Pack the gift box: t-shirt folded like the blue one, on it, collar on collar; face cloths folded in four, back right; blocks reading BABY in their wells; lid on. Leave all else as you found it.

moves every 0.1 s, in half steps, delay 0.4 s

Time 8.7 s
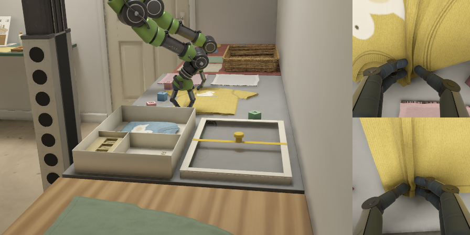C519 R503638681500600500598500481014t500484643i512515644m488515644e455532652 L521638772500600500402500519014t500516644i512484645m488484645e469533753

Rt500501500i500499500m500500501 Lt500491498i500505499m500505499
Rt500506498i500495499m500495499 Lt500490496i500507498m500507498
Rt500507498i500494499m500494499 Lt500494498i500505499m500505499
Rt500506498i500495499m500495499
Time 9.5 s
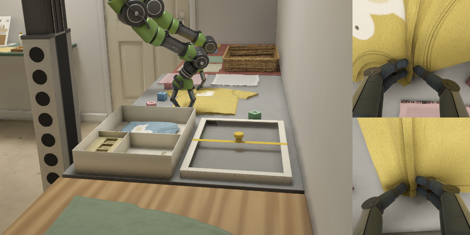C519 R503638681500600500598500481014t500484644i512516645m488515645e455532652 L521639772500600500402500520009t500513643i512486645m488486644e469533753

Rt500506498i500494499m500494499 Lt500488495i500510497m500510497
Rm500495499
Rt500512494i500490496m500490496 Lt500489495i500510496m500510496
Rt500512495i500490496m500490496
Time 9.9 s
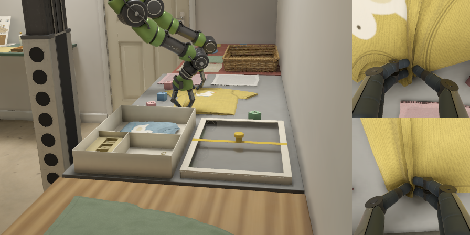C519 R503639681500600500598500481001t500491642i512510644m488510644e455532652 L521639772500600500402500520004t500510642i512489644m488489644e469533753

Rt500515493i500487495m500487495 Lt500485493i500513495m500512495
Rt500515492i500487494m500486494 Lt500484492i500513494m500513494
Rt500515492i500486494 Li500514494
Rm500486494 Lm500514494
hold
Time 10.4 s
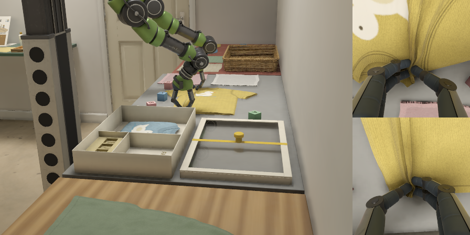C519 R503639681500600500598500481000t500493641i512509644m488509644e455532652 L521639772500600500402500519000t500508642i512492644m488492644e469533753

Rt500516492
Ri500486494
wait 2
R497488497500500496500m500485493 L497486499500502496500
R497474499499500492500i500485493 L499472498499502492500
R497462497497500488500 L497460499499500487500t500484492
R497454497498500486500 L497452497498500486500t500484492i500514494
R498452496497500484500 L497452499497500484500m500513494
R501454497497502479500 L499454498497500479500
R501454497496500477500 L502456499496500477500
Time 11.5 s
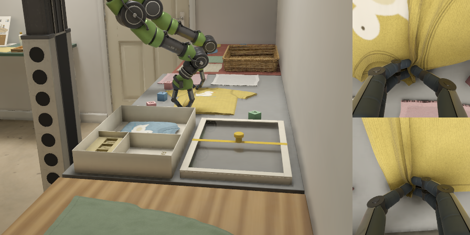C519 R503638681501600500598499481000t500493642i512508645m488508644e451534651 L521637772501600500402501520000t500507641i512492644m488493644e466535752

R501456497496500476500 L501456497496500476500
R501456497495500474500t500516491 L501454497495500474500
R501456497495500474500 L501454497495500474500
R503456497495500474500 L504452498495500474500i500514493
